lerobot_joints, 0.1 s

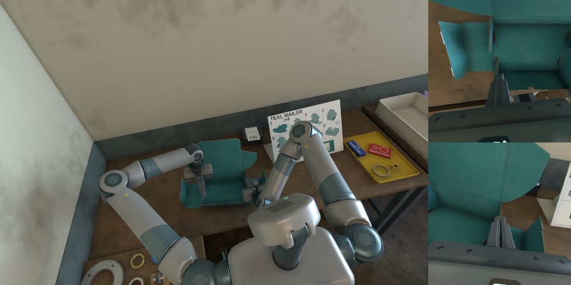R joints 101 7 -133 135 -160 100 -39, 570 -35 60, 89 6 -45, 7 -100 -1, 2. L joints 108 41 -110 112 108 -81 66, 517 203 99, -16 0 -99, -1 -100 0, 0. Torso joints 595. Base. Camera -151 153 1101, 71 -5 -71, -17 -98 -11
{"right_j1.pos": 100.7, "right_j2.pos": 6.6, "right_j3.pos": -133.2, "right_j4.pos": 135.2, "right_j5.pos": -159.9, "right_j6.pos": 100.4, "right_j7.pos": -39.1, "right_grip.pos": 2, "left_j1.pos": 107.7, "left_j2.pos": 40.7, "left_j3.pos": -110.3, "left_j4.pos": 112.0, "left_j5.pos": 107.9, "left_j6.pos": -80.8, "left_j7.pos": 65.7, "left_grip.pos": 0, "t1.pos": 595.4, "forward.pos": 0.0, "left.pos": 0.0, "turn_left.pos": 0.0}

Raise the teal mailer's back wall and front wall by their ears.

{"right_j1.pos": 101.0, "right_j2.pos": 6.8, "right_j3.pos": -131.5, "right_j4.pos": 133.8, "right_j5.pos": -155.7, "right_j6.pos": 98.6, "right_j7.pos": -39.9, "right_grip.pos": 0, "left_j1.pos": 107.1, "left_j2.pos": 40.2, "left_j3.pos": -110.4, "left_j4.pos": 111.6, "left_j5.pos": 107.7, "left_j6.pos": -81.4, "left_j7.pos": 62.5, "left_grip.pos": 0, "t1.pos": 594.2, "forward.pos": 0.0, "left.pos": 0.0, "turn_left.pos": 0.0}
